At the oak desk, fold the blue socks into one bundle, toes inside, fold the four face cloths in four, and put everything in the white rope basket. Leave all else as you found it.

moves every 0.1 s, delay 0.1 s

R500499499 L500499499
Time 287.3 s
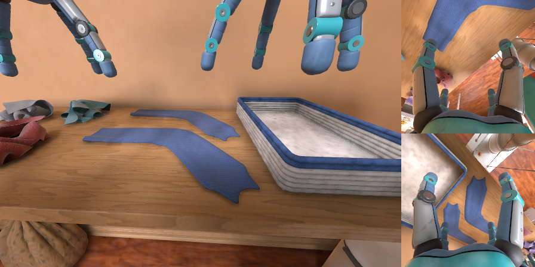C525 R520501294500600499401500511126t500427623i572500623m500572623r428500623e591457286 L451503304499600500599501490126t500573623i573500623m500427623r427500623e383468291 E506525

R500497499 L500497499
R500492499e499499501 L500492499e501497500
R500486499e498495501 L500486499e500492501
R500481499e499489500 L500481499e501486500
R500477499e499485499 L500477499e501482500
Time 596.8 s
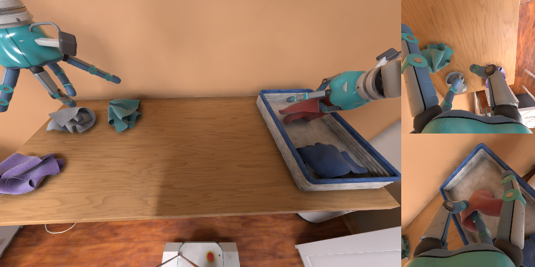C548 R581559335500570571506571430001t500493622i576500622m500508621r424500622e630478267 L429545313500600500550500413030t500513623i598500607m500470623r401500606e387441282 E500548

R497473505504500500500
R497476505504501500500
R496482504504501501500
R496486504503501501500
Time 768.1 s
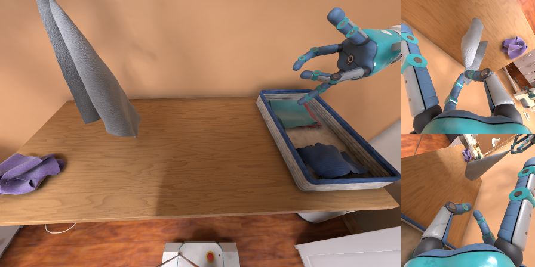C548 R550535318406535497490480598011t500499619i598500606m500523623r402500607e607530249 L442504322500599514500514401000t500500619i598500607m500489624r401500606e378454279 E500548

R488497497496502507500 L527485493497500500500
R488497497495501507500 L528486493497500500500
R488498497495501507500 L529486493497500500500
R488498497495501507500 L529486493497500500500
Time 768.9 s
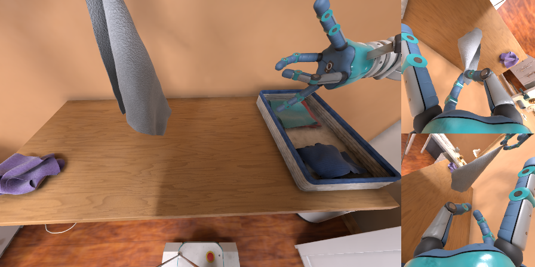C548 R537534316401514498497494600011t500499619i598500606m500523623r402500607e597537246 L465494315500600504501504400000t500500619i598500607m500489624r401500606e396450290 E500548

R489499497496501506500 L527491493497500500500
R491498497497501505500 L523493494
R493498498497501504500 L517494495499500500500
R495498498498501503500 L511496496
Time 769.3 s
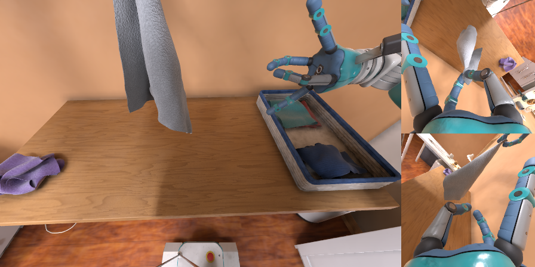C548 R532534315400506499499499600011t500499619i598500606m500523623r402500607e593539244 L476491313499600501501501400000t500500619i598500607m500489624r401500606e407448293 E500548

R497499499 L505497498
L501498499
hold
L500499499
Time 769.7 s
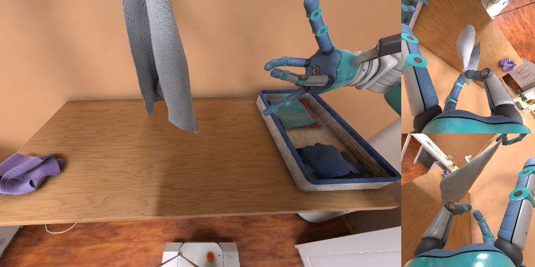C548 R531534315400504499499501600011t500499619i598500606m500523623r402500607e592540244 L478491313499600501501501400000t500500619i598500607m500489624r401500606e410447294 E500548

hold
hold
Rt500489504
Rt500482503
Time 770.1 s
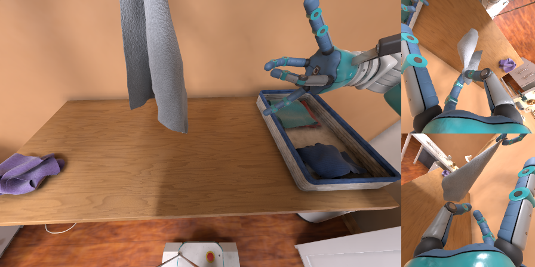C548 R531534315400504499499500600011t500499620i598500606m500523623r402500607e592540244 L478491313499600501501501400000t500500619i598500607m500489624r401500606e410447294 E500548

Rt500482503
Rt500486501
hold
hold
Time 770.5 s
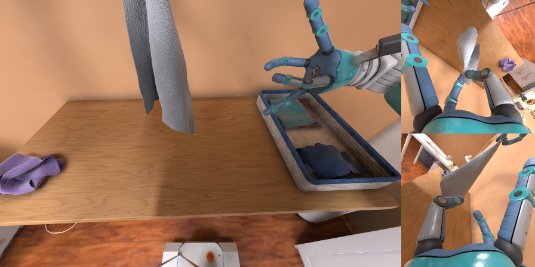C548 R531534315400504499499500600031t500479623i598500606m500523623r402500607e592540244 L478491313499600501501501400000t500500619i598500607m500489624r401500606e410447294 E500548

hold
hold
hold
hold
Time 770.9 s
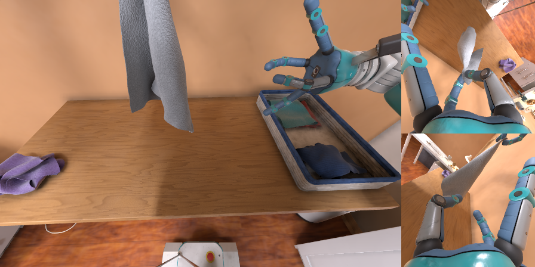C548 R531534315400504499499500600033t500477623i598500606m500523623r402500607e592540244 L478491313499600501501501400000t500500619i598500607m500489624r401500606e410447294 E500548

hold
hold
hold
hold
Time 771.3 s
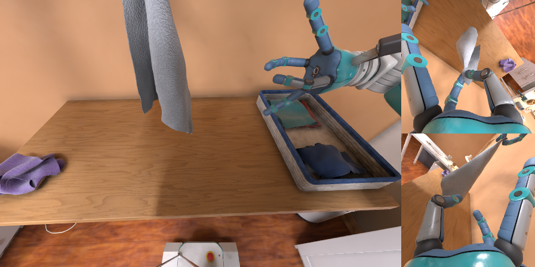C548 R531534315400504499499500600033t500477623i598500606m500523623r402500607e592540244 L478491313499600501501501400000t500500619i598500607m500489624r401500606e410447294 E500548

hold
hold
hold
hold
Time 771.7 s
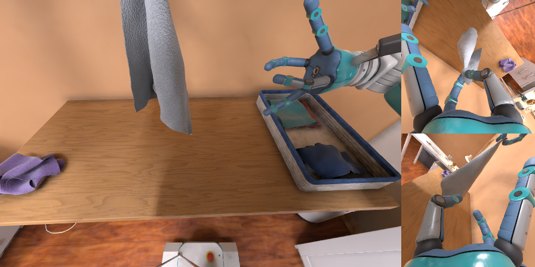C548 R531534315400504499499500600033t500477623i598500606m500523623r402500607e592540244 L478491313499600501501501400000t500500619i598500607m500489624r401500606e410447294 E500548

hold
hold
hold
hold
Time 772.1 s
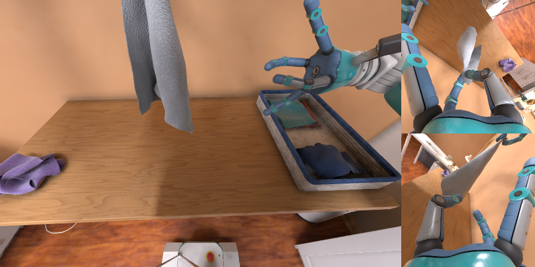C548 R531534315400504499499500600033t500477623i598500606m500523623r402500607e592540244 L478491313499600501501501400000t500500619i598500607m500489624r401500606e410447294 E500548

hold
hold
hold
hold
